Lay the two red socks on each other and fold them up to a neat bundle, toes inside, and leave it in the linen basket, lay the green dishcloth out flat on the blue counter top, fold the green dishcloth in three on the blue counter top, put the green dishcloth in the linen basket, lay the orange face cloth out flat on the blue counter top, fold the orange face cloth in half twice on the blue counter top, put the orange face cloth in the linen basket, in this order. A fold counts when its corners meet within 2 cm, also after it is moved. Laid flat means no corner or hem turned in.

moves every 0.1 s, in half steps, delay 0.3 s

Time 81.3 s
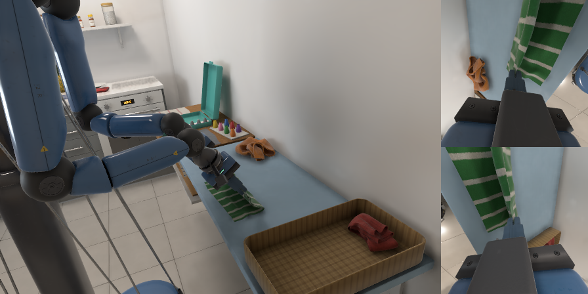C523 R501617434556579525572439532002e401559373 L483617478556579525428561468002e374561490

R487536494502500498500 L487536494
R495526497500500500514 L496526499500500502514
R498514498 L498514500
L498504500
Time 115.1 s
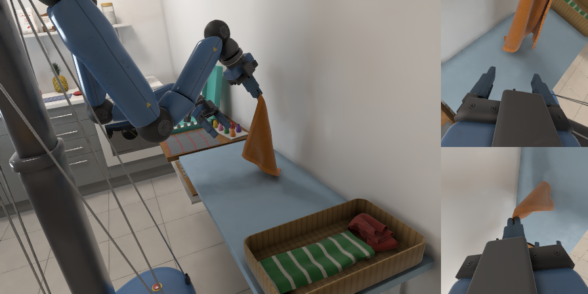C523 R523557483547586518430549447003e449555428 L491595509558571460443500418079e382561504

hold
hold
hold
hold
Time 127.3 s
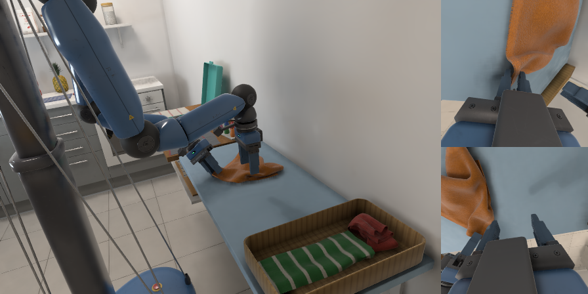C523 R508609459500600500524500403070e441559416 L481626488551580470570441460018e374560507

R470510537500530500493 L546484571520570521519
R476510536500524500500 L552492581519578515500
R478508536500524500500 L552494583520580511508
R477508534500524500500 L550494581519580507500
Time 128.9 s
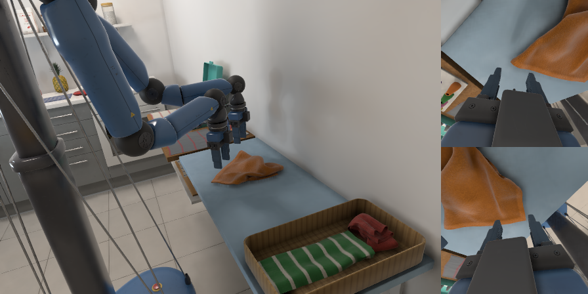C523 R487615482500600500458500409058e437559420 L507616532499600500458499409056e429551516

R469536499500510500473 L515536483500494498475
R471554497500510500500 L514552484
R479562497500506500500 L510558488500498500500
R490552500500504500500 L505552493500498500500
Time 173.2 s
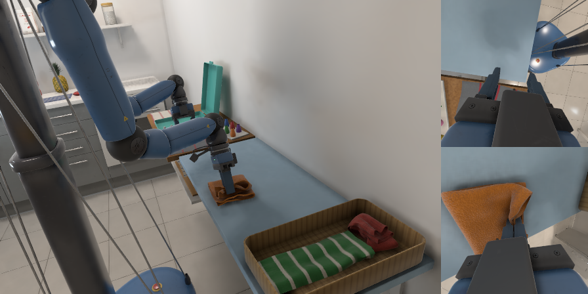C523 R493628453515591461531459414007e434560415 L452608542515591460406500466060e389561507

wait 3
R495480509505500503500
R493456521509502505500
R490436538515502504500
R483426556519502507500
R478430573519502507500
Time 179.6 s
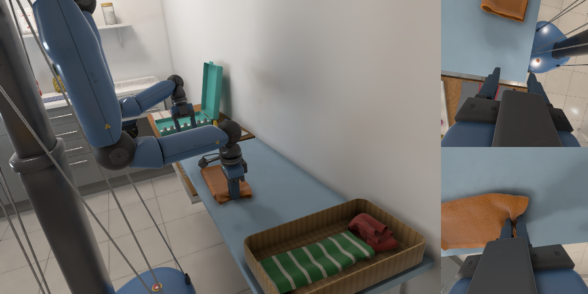C523 R495631453498600509527510404010e429561407 L452608542515591461406501466060e389561507

hold
hold
hold
hold
R495494507
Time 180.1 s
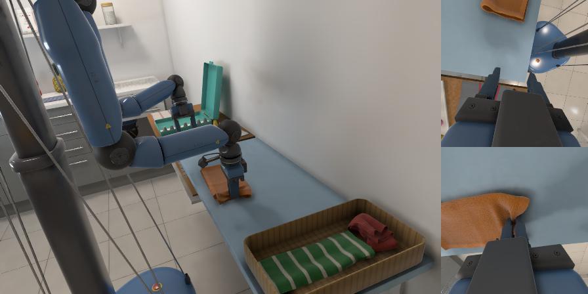C523 R495631453498600509527510404009e429561408 L452608542515591460406501466060e389561507

R494474511
R494446513502498502500
R494422511504498501500
R495410507509496503500
R498408502513494504500
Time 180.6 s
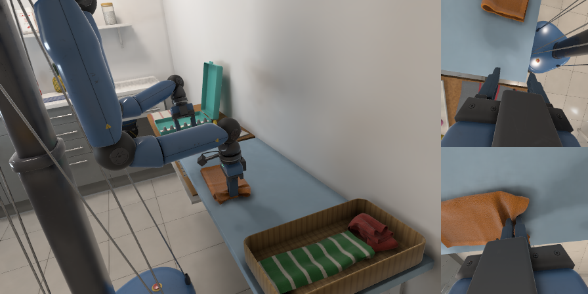C523 R494627455497599510527510404009e428561407 L452608542515591460406500466060e389561507

R500408500515494506500
R502410500515492506500
R502428502513494506500
R500450502511496504500
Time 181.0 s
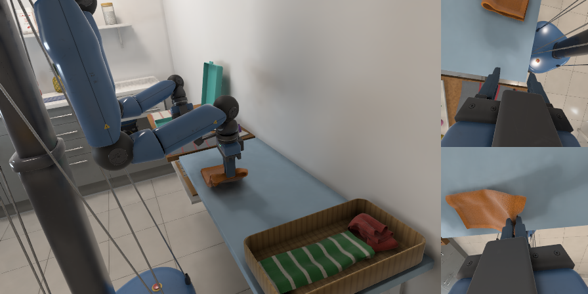C523 R494608456495598517530518406008e428561407 L452608542515591460406500466060e389561507

R500474500
R500492500
hold
hold
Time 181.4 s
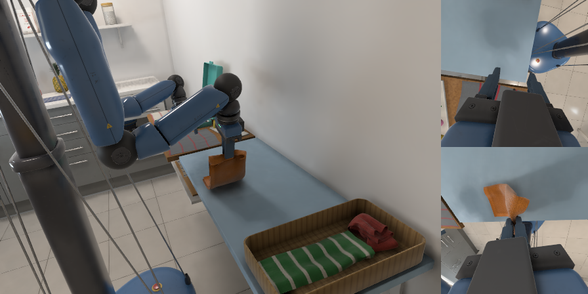C523 R494594456491596526533528410008e431561408 L452608542515591460406500466060e389561507

R500500500
hold
hold
hold
R500500502
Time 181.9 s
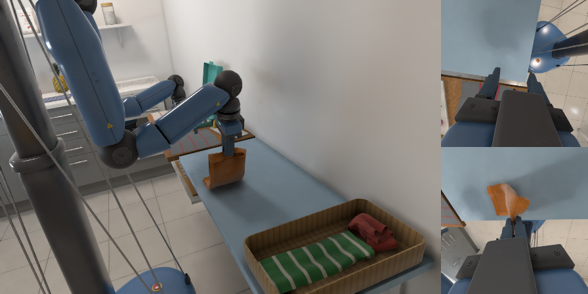C523 R494593456491596526533527410008e431561408 L452608542515591460406500466060e389561507

hold
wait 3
R498492498e500494500 L500492500e500494502
R498478498e500478500 L500478500e500478502
R500466500e500466500 L500466500e500466500
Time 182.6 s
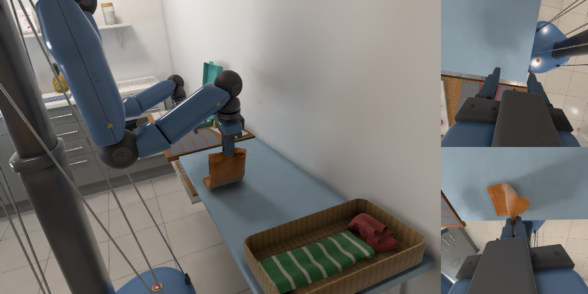C523 R494594457491596526533527410008e431561408 L452608542515591460406500466060e389561507

R500466500e500462500 L500466500e500462500
R500474500e500472500 L498476498e500472500
hold
L500498500
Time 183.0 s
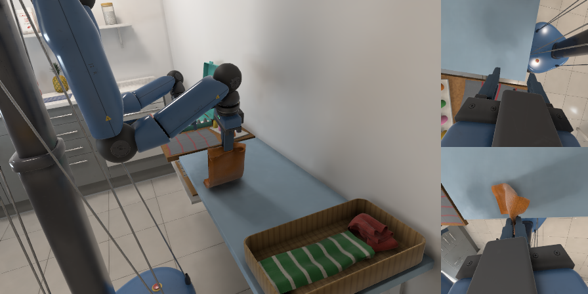C523 R494587456491596526533527410008e431555408 L452602542515591460406500466060e389555507

hold
hold
hold
hold
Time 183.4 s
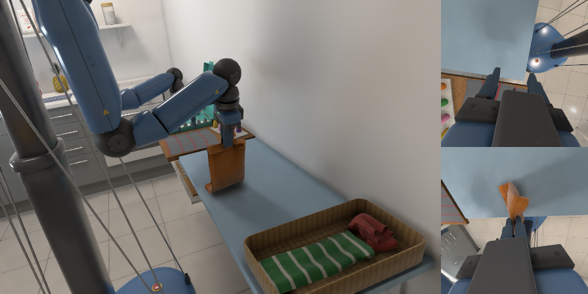C523 R494586456491596526533527410008e431553408 L452600542515591460406500466060e389554507

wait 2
R500486502507500503500
R501472506513500504500
R502458510521498503500
R501452508525498502500
R502466502518500501500
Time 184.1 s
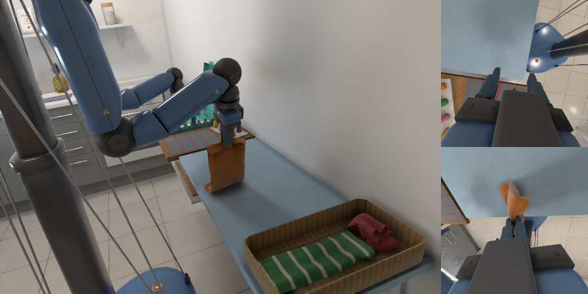C523 R494584457489595529532531411008e432553408 L452600542515591460406500466060e389554507

R505488491508500501500
R510508474500500498500
R516520459495500495500
R516530451489500496500
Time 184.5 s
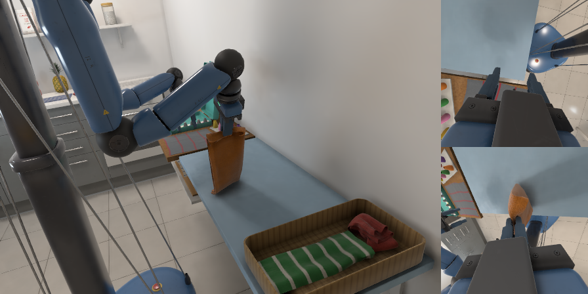C523 R495576458488590542532543416008e432553408 L452600542515591460406500466060e389554507

R518538448481500497500
R518548448473502496500
R516554451467502495500
R515558453465500494500
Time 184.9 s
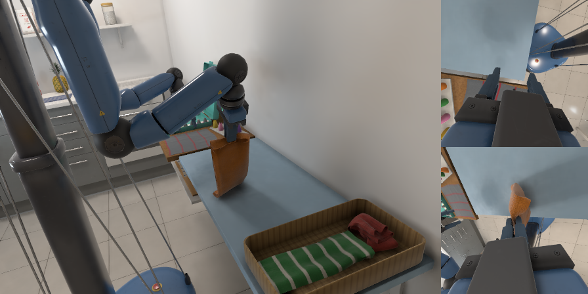C523 R498581449491593537534537414008e431553407 L452600542515591460406500466060e389554507

R515560455466500489500
R514562459466500487500
R512558464466500487500
R510546474472500488500
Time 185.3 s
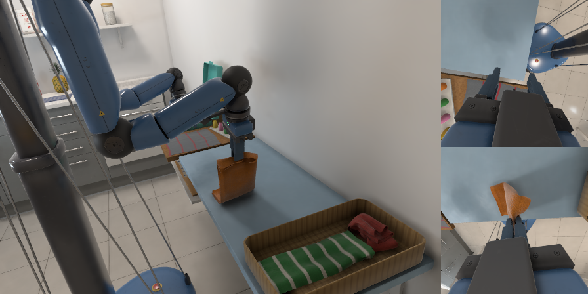C523 R502594438495599513534514407008e430554407 L452600542515591460406500466060e389554507

R505534483478500491500
R503518491
hold
hold
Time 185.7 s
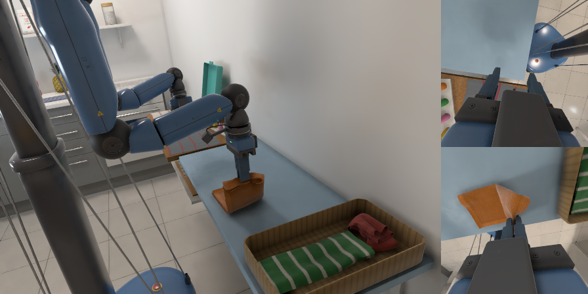C523 R504605431503599490534490407007e428554407 L452600542515591460406500466060e389554507

hold
R493502517491498495500
R484506539483498493500
R476510565474498492500
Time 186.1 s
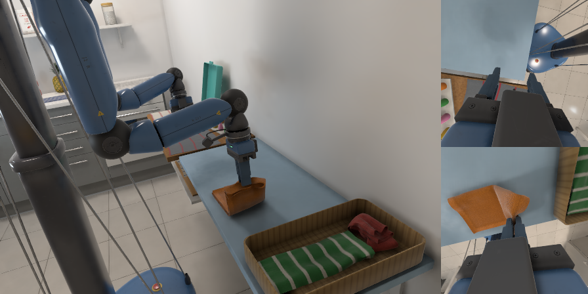C523 R505607430504599488534487407007e428554407 L452600542515591460406500466060e389554507

R471516580470496489500
R471530582474496490500
R474542573481498493500
R480548554489498496500
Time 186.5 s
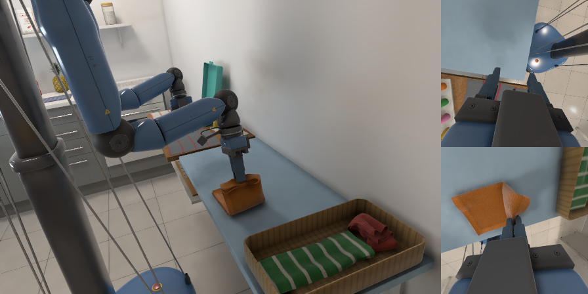C523 R500609443512595470535468412007e431553410 L452600542515591461406500466060e389554507

R486552537498500498507
R491550522500500500500
R496540513502500502530
R495524509507500503500
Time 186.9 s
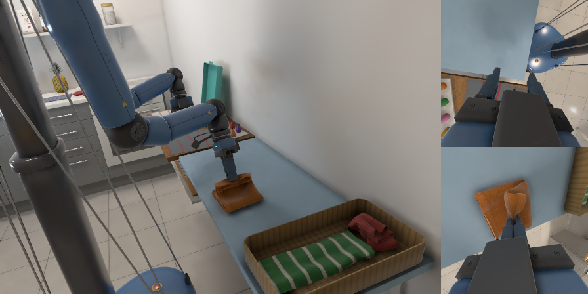C523 R495620456516591461534457416007e436552418 L452600542515591460406500466060e389554507

R497510509511500504513
R497504509521500507500
R496504511530500511500
R492504513533500515500
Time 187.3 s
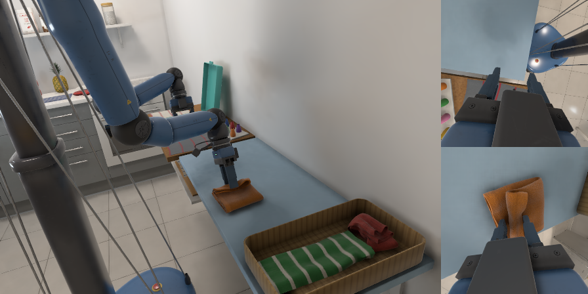C523 R494626458514592464535461414038e437552419 L452600542515591460406500466060e389554507

R491504520533500513500
R490504526530500511500
R487502534524500508500
R484500539515500506500
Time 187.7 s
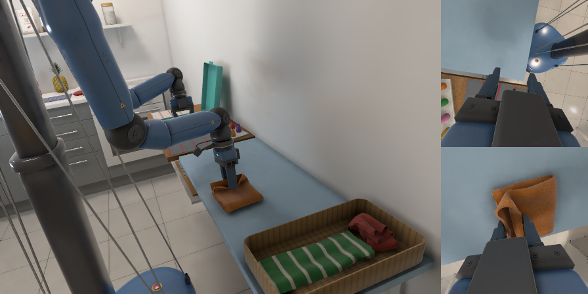C523 R493627461505599487537486408038e434553414 L452600542515591460406500466060e389554507

R482496539509498503500
R485476531
R489458518500494502518
R489456494500472502500
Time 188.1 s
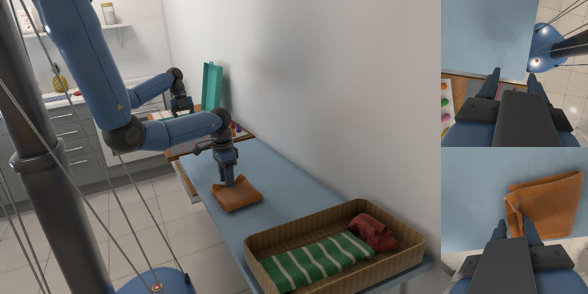C523 R490627469500600500538500407038e434553414 L452600542515591460406500466060e389554507

R485464472500450500540
R481478457500434500500
R482486450500428500540
R485490458500438500528
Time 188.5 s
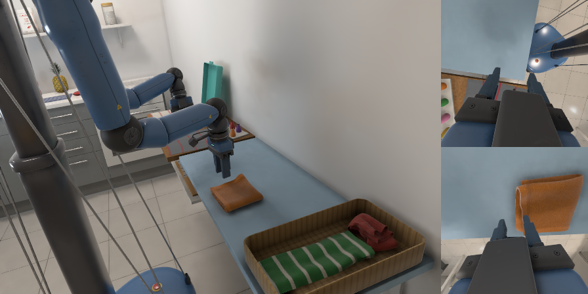C523 R487618469500600500556500417048e431553412 L452600542515591460406500466060e389554507

R489494469500456500500
R493498485498476500500
hold
hold
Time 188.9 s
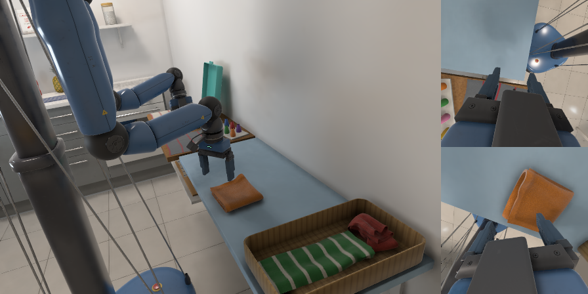C523 R483616460500600501587500450090e425554405 L452600542515591460406500466060e389554507

hold
hold
R497504494499488496500
R496510490497472492500
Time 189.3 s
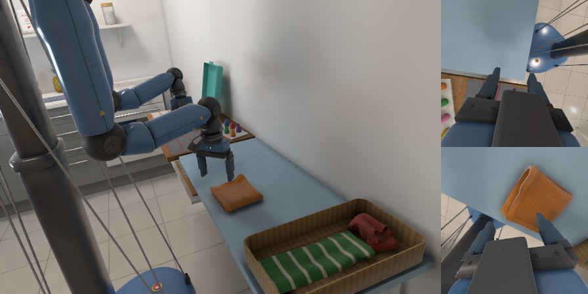C523 R483616460500600500588500453090e425554405 L452600542515591460406500466060e389554507

R493516485496456487500
R491522481497444482500
R491524479497438480500
R491524479499436480503
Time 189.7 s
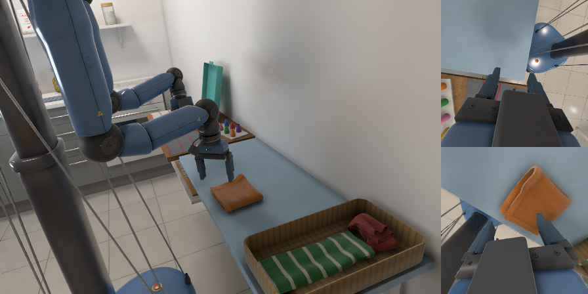C523 R482618458506600498596494472090e422554402 L452600542515591460406500466060e389554507

R490526477503438481500
R491526479503444483500
R494530487504460487500
R497534492503476491500
